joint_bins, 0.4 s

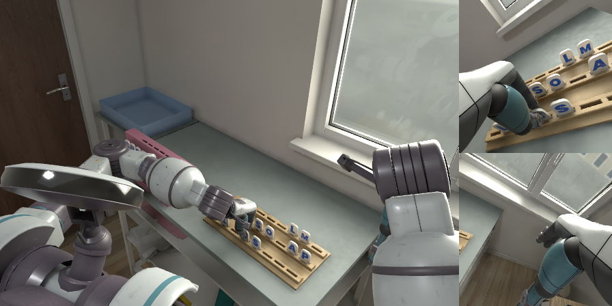R joints 110 107 -20 119 95 -108 43, 379 -579 1247, 1 0 -100, 87 -50 1, 119, tips 21 -14 152, 30 130 154, 6 130 155. L joints 124 15 -88 120 46 -96 92, 627 -176 882, 10 -2 -99, -98 15 -10, 0, tips 21 -45 153, 25 -67 155, 9 -54 92. Torso joints 281. Camera -183 -473 1738, 77 34 -53, 41 -91 1

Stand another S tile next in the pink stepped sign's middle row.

128 128 128 128 128 128 128 255 128 128 128 128 128 128 128 128 128 141 130 143 127 147 121 120 0 129 119 125 130 136 124 128 128 124 128
